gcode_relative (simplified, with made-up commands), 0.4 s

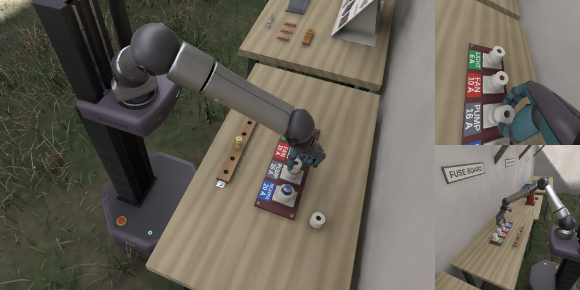R 603 -38 71, -13 -17 -98, 58 79 -21, 29, tips 14 25 124, 24 69 125, 6 69 125, -10 40 59, -21 40 53. Base. Camera 584 -614 848, -23 57 -79, 93 37 0

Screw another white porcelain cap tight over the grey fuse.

G91 G1 X0.2 Y-0.4 Z-0.4 A-0.3 B0.2 C-47.8 S14.2
M100 (ring) 0.4 0.4 -1.4
M100 (little) -0.5 1.0 -0.8
